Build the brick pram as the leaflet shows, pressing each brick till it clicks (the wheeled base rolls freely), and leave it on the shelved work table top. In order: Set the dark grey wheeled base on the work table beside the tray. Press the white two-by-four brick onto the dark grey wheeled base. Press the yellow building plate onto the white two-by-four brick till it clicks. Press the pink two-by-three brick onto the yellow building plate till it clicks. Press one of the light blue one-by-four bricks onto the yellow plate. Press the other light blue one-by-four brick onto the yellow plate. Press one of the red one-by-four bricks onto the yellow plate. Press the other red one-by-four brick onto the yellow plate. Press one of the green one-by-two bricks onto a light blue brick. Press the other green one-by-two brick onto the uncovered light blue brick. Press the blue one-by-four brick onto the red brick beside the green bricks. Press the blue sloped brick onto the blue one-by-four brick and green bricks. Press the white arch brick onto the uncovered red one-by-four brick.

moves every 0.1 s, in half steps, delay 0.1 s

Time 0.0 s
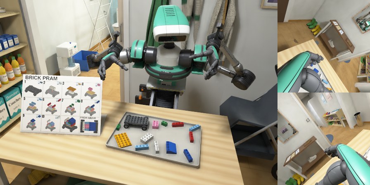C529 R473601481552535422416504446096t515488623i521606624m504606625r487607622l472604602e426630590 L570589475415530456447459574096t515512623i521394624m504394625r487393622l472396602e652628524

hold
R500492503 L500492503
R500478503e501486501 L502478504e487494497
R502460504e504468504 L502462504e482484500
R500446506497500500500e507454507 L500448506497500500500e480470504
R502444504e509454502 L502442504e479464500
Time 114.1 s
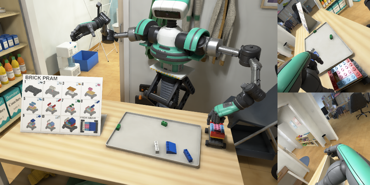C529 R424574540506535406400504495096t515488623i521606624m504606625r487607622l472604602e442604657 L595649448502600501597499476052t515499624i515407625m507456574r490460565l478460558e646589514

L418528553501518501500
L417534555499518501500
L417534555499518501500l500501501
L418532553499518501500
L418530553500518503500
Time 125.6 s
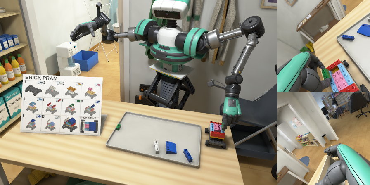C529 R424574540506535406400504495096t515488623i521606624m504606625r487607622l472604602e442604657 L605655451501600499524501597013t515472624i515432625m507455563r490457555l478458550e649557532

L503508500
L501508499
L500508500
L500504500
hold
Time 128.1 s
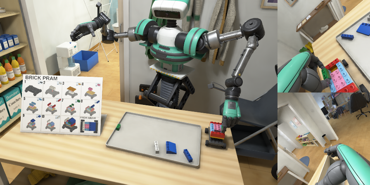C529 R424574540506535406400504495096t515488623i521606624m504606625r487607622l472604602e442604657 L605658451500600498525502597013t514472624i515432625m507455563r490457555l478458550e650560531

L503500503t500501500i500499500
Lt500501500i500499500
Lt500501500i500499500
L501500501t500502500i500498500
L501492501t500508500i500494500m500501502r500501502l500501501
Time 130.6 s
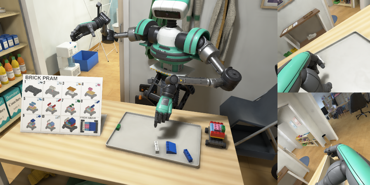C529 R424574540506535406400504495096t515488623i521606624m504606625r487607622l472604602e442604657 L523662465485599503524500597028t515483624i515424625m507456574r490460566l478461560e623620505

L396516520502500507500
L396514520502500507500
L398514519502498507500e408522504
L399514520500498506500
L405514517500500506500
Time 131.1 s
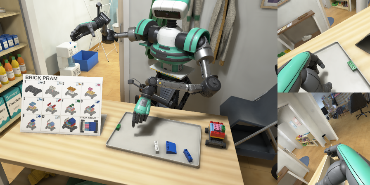C529 R424574540506535406400504495096t515488623i521606624m504606625r487607622l472604602e442604657 L493667470479598505523500597028t515483624i515424625m507456574r490460566l478461560e593632505

L419514516500500506500
L437510511500500506500
L458506508
L475504504
hold
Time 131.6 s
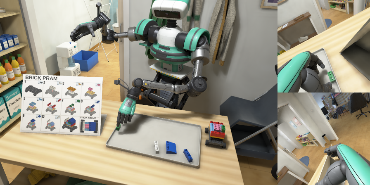C529 R424574540506535406400504495096t515488623i521606624m504606625r487607622l472604602e442604657 L477669473477597505523500597028t515483624i515424625m507456574r490460566l478461560e579633508

L497498500
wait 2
L500500500
Li500501500
L500506500
L500514503
L500524503
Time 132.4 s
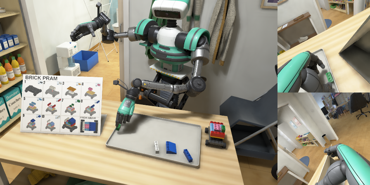C529 R424574540506535406400504495096t515488623i521606624m504606625r487607622l472604602e442604657 L477670473476597505523500597027t515483624i515424625m507456574r490460566l478461560e579633508

L500528500
L500526500
L500520500
hold
hold
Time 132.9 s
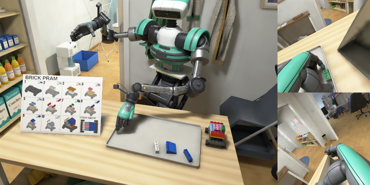C529 R424574540506535406400504495096t515488623i521606624m504606625r487607622l472604602e442604657 L477676473476597505523500597027t515483624i515424625m507456574r490460566l478461560e579635510

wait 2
Lt500498500i500502500
Lt500492500i500508500
Lt500489500i500512500
Lt500489500i500507500
Lt500502500i500501500
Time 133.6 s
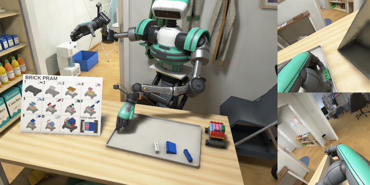C529 R424574540506535406400504495096t515488623i521606624m504606625r487607622l472604602e442604657 L477676473476597505523500597016t515476624i515432626m507456574r490460566l478461560e579635510

Lt501490497i502512496m500500499r500500499l501500499
Lt502478493i504525491m500500497r500500497l501500497
Lt503467488i505531487
Lt503468488m500500497r500500497l501500497
L501492501t503468488i504531487m500500497r500500497
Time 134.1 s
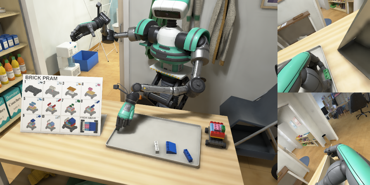C529 R424574540506535406400504495096t515488623i521606624m504606625r487607622l472604602e442604657 L477676473476597505523500597014t515474624i518434625m507456571r490460563l479461557e579635510

L501480501t505469488m500500497r500500497l501499498
L510464498t507469488m500500497r500500497l500500498
L525454496e524484482
L555460490t507469488i502532486m500500497r500499497l500500498
L584474484
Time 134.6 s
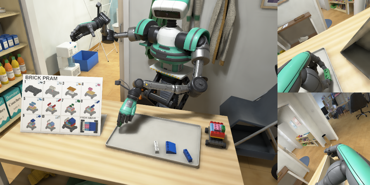C529 R424574540506535406400504495096t515488623i521606624m504606625r487607622l472604602e442604657 L482668473476597505523501597013t515474624i518434625m507456566r490460559l479461553e584633507

L602482481m500500497l500499498
L607482482
L608484484i504531487m500499498r499499499l500499499
L608484481e609460498
L608484481e609448501
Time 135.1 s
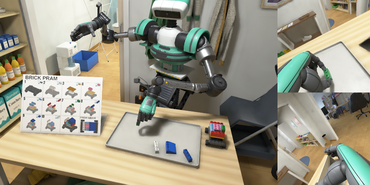C529 R424574540506535406400504495096t515488623i521606624m504606625r487607622l472604602e442604657 L510663468476597505523501597014t517474624i517434625m507455562r490459557l478460551e611628505

L608482481r500499499l500499499e607436506
L608484481
L608482481
L607484482
L605484484
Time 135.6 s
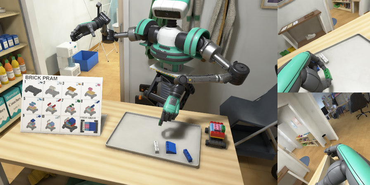C529 R424574540506535406400504495096t515488623i521606624m504606625r487607622l472604602e442604657 L537659463476597505523501597014t517474624i517434625m507455562r490458556l478459551e637606509

L605482481
L605482481e542344543
L608482481e523360550
L608482481e513380554
L608482481e506402553
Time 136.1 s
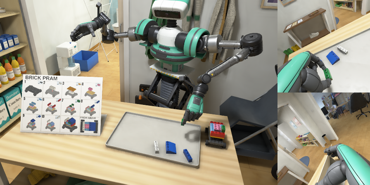C529 R424574540506535406400504495096t515488623i521606624m504606625r487607622l472604602e442604657 L565655459476597505523501597014t517474624i517434625m507455562r490458556l478459551e647569520

L606484480
L598486483503500500500
L587488486e472430526
L574490486500500500500e484460521
L561500485499500499500e515504519
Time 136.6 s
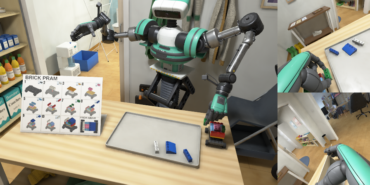C529 R424574540506535406400504495096t515488623i521606624m504606625r487607622l472604602e442604657 L589651455476597506523500597014t517474624i517434625m507455562r490458556l478459551e644551530

L543510490e526522513
L521518497e511516499
L507516501e497504492
L499510501e495500493
Le499498499
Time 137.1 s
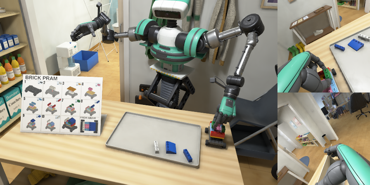C529 R424574540506535406400504495096t515488623i521606624m504606625r487607622l472604602e442604657 L595654454476597505523500597014t517474624i517434625m507455562r490458556l478459551e646554530

Le499500499
Lt505469488r500499500e500500500
Le500500500
Le500500500
L500502500499498499500e497498497
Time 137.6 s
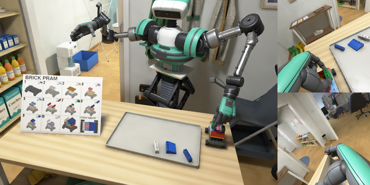C529 R424574540506535406400504495096t515488623i521606624m504606625r487607622l472604602e442604657 L595654454476597505523500597014t519474624i517434625m507455562r490457556l478459551e646554530

L500502497498496496500e490492494
L500504497e491494492
L501506499500498497500e501506496
L500508500e510514501
L500508500e508516499
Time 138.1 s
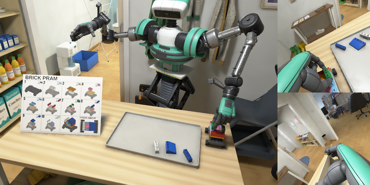C529 R424574540506535406400504495096t515488623i521606624m504606625r487607622l472604602e442604657 L595655453479598504521500598014t519474624i517434625m507455562r490457556l478459551e646555529

L500506500
L500502500
hold
Lt501469488
hold
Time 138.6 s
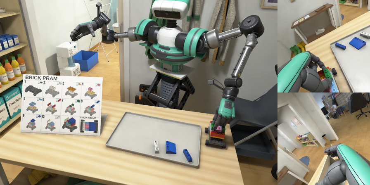C529 R424574540506535406400504495096t515488623i521606624m504606625r487607622l472604602e442604657 L595656453479598504521500598014t519474624i517434625m507455562r490457556l478459551e647556529

hold
L500508500
L500514500
L501518499
L503524500
